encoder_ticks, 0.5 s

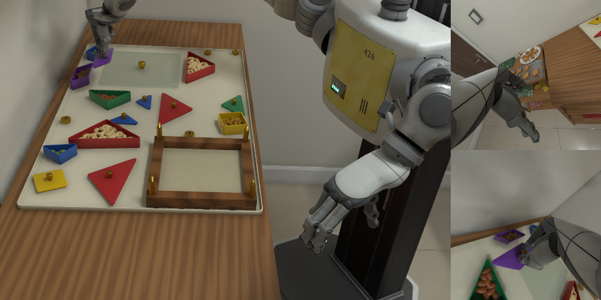R joints 79 84 -76 87 -115 96 -80, 603 -540 139, -1 -1 -100, 14 -99 1, 1, tips 17 39 134, 17 63 135, 7 49 67, -11 47 60. L joints 50 121 -44 141 84 -49 53, 472 422 234, 0 0 -100, -100 0 0, 104, tips 9 10 133, 25 -112 135, 6 -113 135, -11 -113 131. Torso joints 627. Base. Camera 943 894 810, -39 -72 -57, -90 43 6
2949,3003,1185,3039,741,3142,1143,1,17,39,134,17,63,135,7,49,67,-11,47,60,2613,3425,1548,3652,3006,1486,2650,104,9,10,133,25,-112,135,6,-113,135,-11,-113,131,627,0,0,2048

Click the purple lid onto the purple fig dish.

2914,2960,1180,2835,710,3044,1037,0,18,53,129,19,50,130,7,49,68,-11,46,60,2613,3426,1548,3652,3006,1486,2649,104,9,10,133,25,-112,135,6,-113,135,-11,-113,131,627,0,0,2048
